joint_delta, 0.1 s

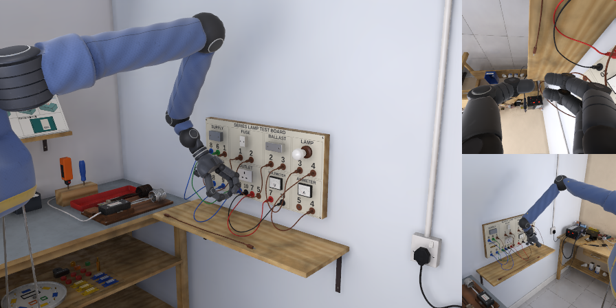R joints 106 32 -144 94 -78 -6 172, 751 -522 1009, -6 -61 -79, 92 -34 19, 15, tips 0 -19 158, 15 19 159, -15 18 160. Torso joints 887. Base. Camera -832 -1059 1577, 92 31 -24, 32 -95 -1

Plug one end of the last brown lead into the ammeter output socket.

R458557542474506473499501t500500500i500500500m500500500 B500500500
